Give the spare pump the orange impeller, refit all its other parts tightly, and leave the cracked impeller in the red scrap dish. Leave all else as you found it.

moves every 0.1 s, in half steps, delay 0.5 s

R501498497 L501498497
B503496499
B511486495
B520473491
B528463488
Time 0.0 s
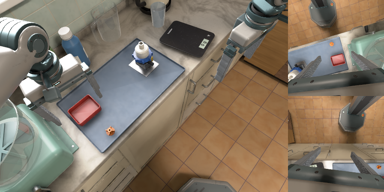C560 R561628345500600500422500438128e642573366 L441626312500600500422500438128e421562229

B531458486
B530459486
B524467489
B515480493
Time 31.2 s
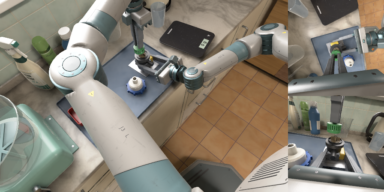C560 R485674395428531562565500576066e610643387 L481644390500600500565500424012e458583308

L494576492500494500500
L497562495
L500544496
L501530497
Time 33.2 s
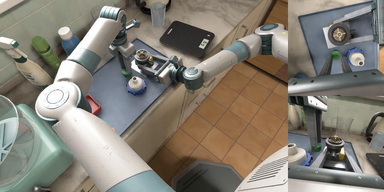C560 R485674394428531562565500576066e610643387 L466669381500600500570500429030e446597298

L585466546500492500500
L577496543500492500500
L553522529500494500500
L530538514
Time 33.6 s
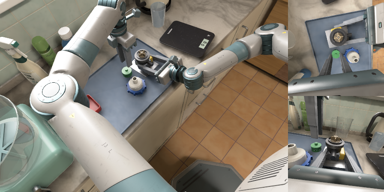C560 R485674394428531562565500576066e610643387 L468659382500600500572500430032e447591299

L513536502
L504528498
L503516496
hold
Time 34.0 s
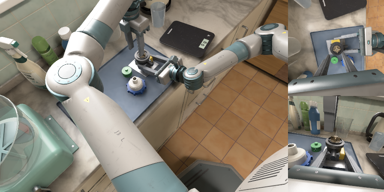C560 R485674394428531562565500576066e610643387 L481651390500600500575500434049e457587308

hold
L500498496500500500460
L498498496500500500460
L499498498500500500460
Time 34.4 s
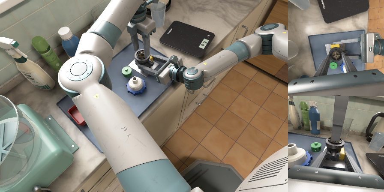C560 R485674395428531562565500576066e610643387 L484657392500600500576500435049e460591310

Le506498503
hold
hold
hold
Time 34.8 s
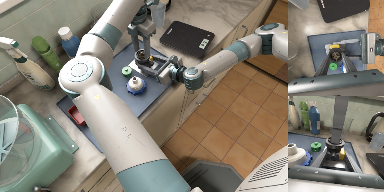C560 R485674394428531562565500576066e610643387 L485658392500600500576500435041e460591310

hold
R501506497
R501514497 L500496496
R501522497 L500494496
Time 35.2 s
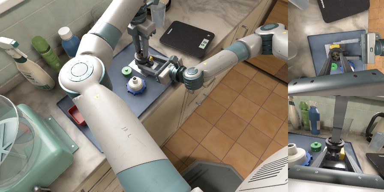C560 R485674395428531562565500576066e610643387 L484658392500600500576500435033e460590310

R501530497 L500490496
R501532497 L501484497
L501478497
L501474497
L501470497
R503526496 L501468497
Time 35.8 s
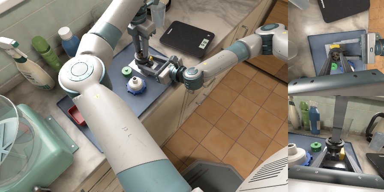C560 R485674395428531562565500576066e610643387 L484658392500600500576500435033e460590310

R503520496 L501466497
R503510496 L502466499
R503500496 L500470500
R503496496 L499478498
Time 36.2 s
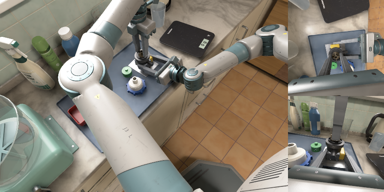C560 R485674395427529562565500576066e611644387 L484656392499600500576500435033e460590310

L500486496
hold
hold
hold
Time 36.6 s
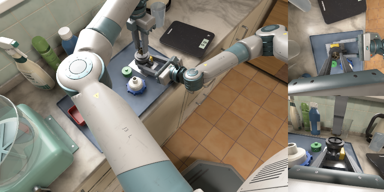C560 R485674394427529562565500576066e611644387 L484651392500600500576500435033e460587310

R501498497 L501498497
L501494497
L497486495500502500500
L488476486500506500500
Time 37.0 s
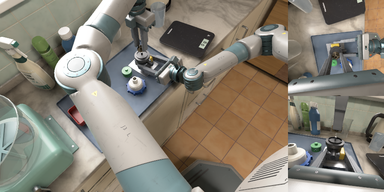C560 R485673394428530562565500576066e611644387 L484649392500600500576500435033e460586310

L474470471500510500500
L454468452500512500500e455484462
L433472431500514500500e434484442
L416478417500514500500e423486425
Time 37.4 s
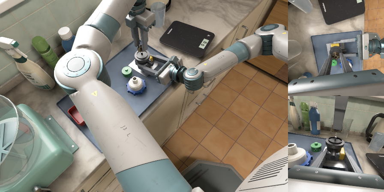C560 R485673394428530562565500576066e611644387 L484648392500600499576500435033e460586310

L406486407499514498500
L402492403499514498500
L401496401500514500500
L401502401500514500500
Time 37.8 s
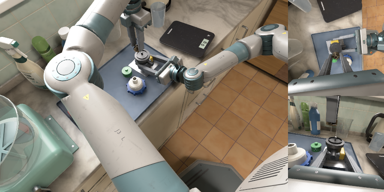C560 R485673394428530562565500576066e611644387 L480644387500600500572500431033e456583307

L402510400498514501500
L402516403498514501500e439514401
L402522403498514501500e445516404
L404530403500514500500e450518404
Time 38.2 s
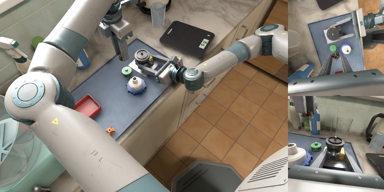C560 R485673394428530562565500576066e611644387 L463642371500600500566500424033e439582289

L407538404499514498500e455526402
L410546410500512500500e463532411
L418554417498512501500e470532416
L432562430498514501500
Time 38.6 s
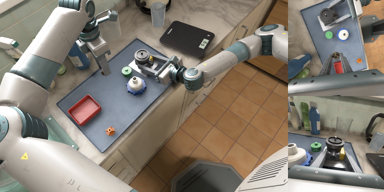C560 R485673394428530563565500576066e611644387 L449644358500600500560500420033e431584277

L446566445498514501500
L462564461500514500500
L476560476501514502500
L488548486501512502500
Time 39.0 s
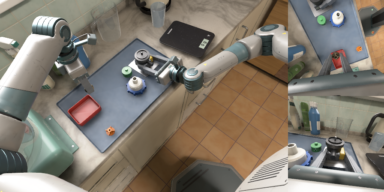C560 R485673394428530563566500575066e611644387 L433650343500600500554500416033e423587260

L496536493501510502500
L500522496
L503512496500504500500
hold
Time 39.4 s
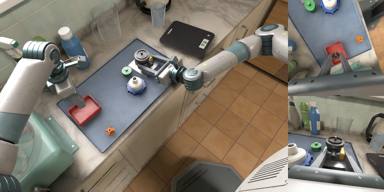C560 R485673394428530563566500575066e611644387 L424661335500600500547500412033e419592250

hold
hold
hold
hold
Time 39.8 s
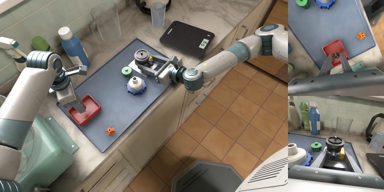C560 R485673394428530563566500575066e611644387 L423667333499600500542500409033e419596248

hold
L503498501
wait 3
L504504500
L505514502
L505528502
L503536501
L502534499
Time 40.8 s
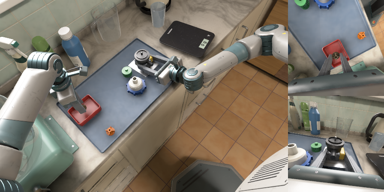C560 R485673394428530563566500576066e611644387 L423667333500600500542500409033e419597248

L502528499
hold
L497520495499500498510
hold
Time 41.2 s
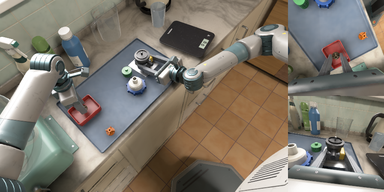C560 R485673394428530563566500576066e611644387 L423670334500600500542500409033e419598248

hold
hold
hold
hold
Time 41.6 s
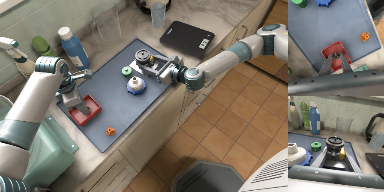C560 R486673394428530562565500576066e610643387 L424673335499600501542501409034e419600249

L497504490
L497494490
L497472490497502499500e499476503
L501452488499506498500
L525436474500514500500
L558436452500522500508
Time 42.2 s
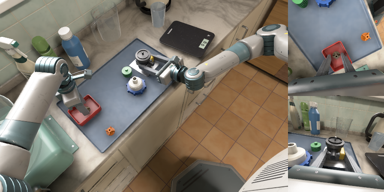C560 R486673394428530562565500576066e610644387 L424673335499600501542501409043e419600249

L585452429500528500500
L598474419500532500500
L596498416500532500500
L592514420497534499500e494506458
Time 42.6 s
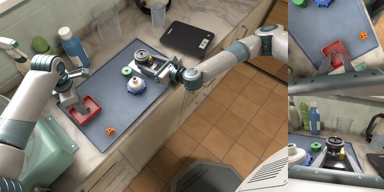C560 R484673395428529563566500576066e610644387 L424668333500600500539500408043e419596248

L579528431497534499500e495508464
L567536442497534499500
L550542458499532498500
L535542473499532498500
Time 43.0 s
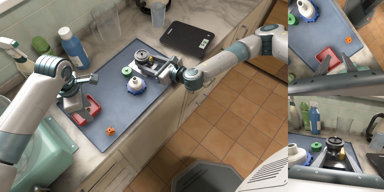C560 R485673394428530562565500576066e611644387 L438662322499600501524501403051e417594238

L521536484499526498500
L511528492499518498500
L505516497500510500500
L504508498
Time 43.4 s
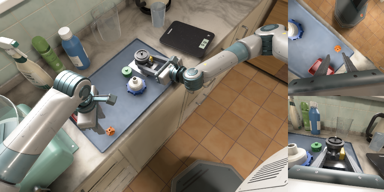C560 R485673394428530562565500576066e611644387 L449667312499600500505500400051e416596233

hold
hold
hold
L508500503
